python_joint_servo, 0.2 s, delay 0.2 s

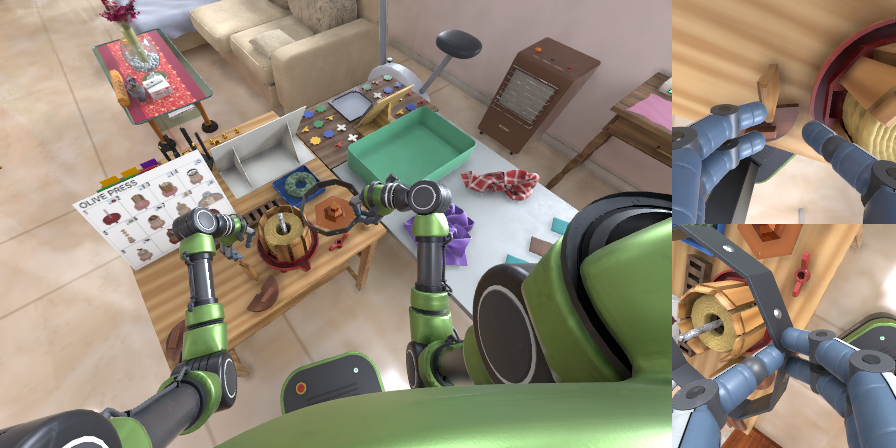R joints 16 -6 128 52 -84 127, 487 -203 1103, 30 23 -92, -60 -71 -37, 0, tips 0 -7 145, 12 7 146, -12 7 146. L joints -1 9 94 30 -80 127, 552 160 957, -3 3 -100, 57 -82 -5, 25, tips 0 22 145, 12 -21 147, -12 -21 146. Torso joints 767. Base. Camera 98 -19 1757, 49 -14 -86, -28 -96 0
right.servo_j([0.279, -0.107, 2.243, 0.901, -1.468, 2.211])
right.gripper.move(0.000)
right.move_thumb(0.000, -0.007, 0.145)
right.move_index(0.012, 0.007, 0.146)
right.move_middle(-0.012, 0.007, 0.146)
left.servo_j([-0.023, 0.152, 1.646, 0.525, -1.403, 2.216])
left.gripper.move(0.025)
left.move_thumb(0.000, 0.022, 0.145)
left.move_index(0.012, -0.021, 0.147)
left.move_middle(-0.012, -0.021, 0.146)
torso.move(0.767)
base.move(0.000, 0.000, 0.000)

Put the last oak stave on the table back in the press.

right.servo_j([0.283, -0.108, 2.241, 0.910, -1.463, 2.206])
right.move_thumb(0.000, 0.016, 0.131)
right.move_index(0.012, -0.009, 0.138)
right.move_middle(-0.012, -0.010, 0.137)
left.servo_j([-0.001, 0.066, 1.700, 0.465, -1.290, 2.346])
left.move_thumb(0.000, 0.021, 0.145)
left.move_index(0.012, -0.020, 0.147)
